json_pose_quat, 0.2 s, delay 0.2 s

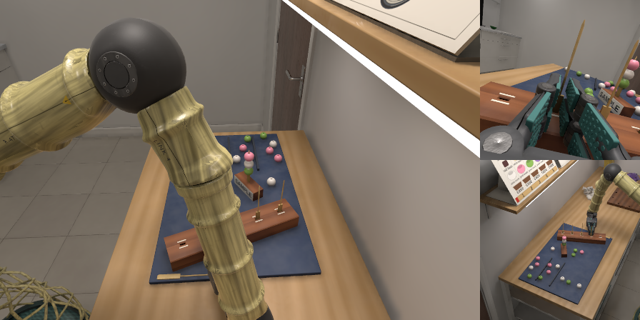R 281 -716 82, 76 65 0, 65 -76 -1, 11. Base. Camera -141 -918 647, 77 23 -59, 29 -96 0
{"arm": {"position": [0.281, -0.716, 0.082], "rotation": [0.246, -0.663, -0.241, -0.664], "gripper": 0.011}, "base": [0.000, 0.000, 0.000]}

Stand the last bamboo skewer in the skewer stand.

{"arm": {"position": [0.281, -0.715, 0.084], "rotation": [0.245, -0.663, -0.243, -0.664], "gripper": 0.034}}
